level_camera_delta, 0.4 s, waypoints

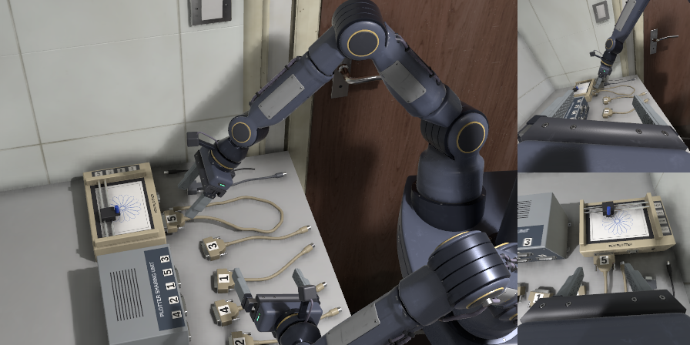R -128 1377 1271, -58 80 -14, -24 0 97, 76. L 39 1237 954, -32 17 93, 91 32 25, 110. Camera 1468, 1 71 70, 100 -2 0

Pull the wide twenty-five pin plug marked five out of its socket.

R463555492501501501500 L500500500500500500500
